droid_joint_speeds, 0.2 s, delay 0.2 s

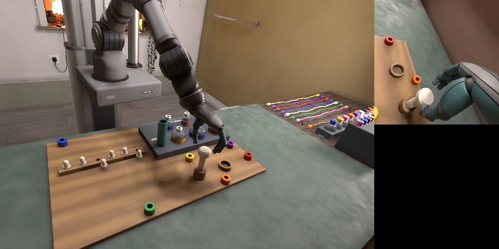R joints -5 42 -9 81 46 32 -62, 626 47 864, 0 0 -100, 89 46 0, 44, tips 12 11 104, 17 67 106, 3 68 105. Torso joints 496. Base. Camera 919 -292 1177, -64 57 -51, 60 79 13

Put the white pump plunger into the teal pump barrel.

[0.04, 0.07, 0.06, 0.01, 0.05, -0.08, -0.08, 0.45, 0.000, 0.000, 0.000, 0.000, 0.000, 0.000, 0.000, 0.000, 0.000, 0.000, 0.000, 0.000, 0.00]
